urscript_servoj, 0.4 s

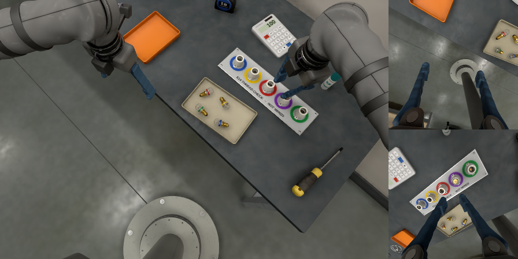R joints 88 16 -95 61 121 -97 119, 666 -84 920, 4 4 -100, -70 -71 -6, 34. L joints 69 58 -66 114 126 -124 97, 469 292 953, 0 0 -100, 0 -100 0, 124. Camera 283 3 1531, 25 12 -96, 45 -89 0
servoj([1.5395, 0.2707, -1.6604, 1.0646, 2.1054, -1.6907, 2.0820]) # right
rq_move(186) # right
servoj([1.2057, 1.0142, -1.1542, 1.9965, 2.1930, -2.1632, 1.6862]) # left
rq_move(0) # left

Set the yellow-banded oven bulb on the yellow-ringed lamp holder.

servoj([1.4648, 0.2821, -1.5564, 1.2492, 1.9700, -1.6672, 1.3681]) # right
